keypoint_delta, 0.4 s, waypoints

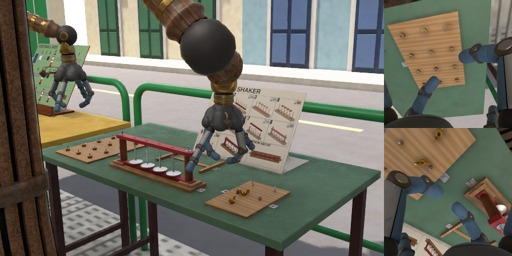R 86 425 1274, -1 100 0, -72 -1 69, 28, tips 0 -24 163, 146 0 158, 0 24 163, -144 0 159. L -494 338 1764, 0 100 0, -99 0 13, 55, tips 0 38 168, 146 0 157, 0 -37 168, -146 0 157. Base. Camera 520, 0 24 97, 100 2 0

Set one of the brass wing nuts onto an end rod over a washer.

R557548468482499482524500517t500500500i501500499m500499500r498500499 L500501500496499501505499500t500500500i500500500m500500500r500500500 B500500500
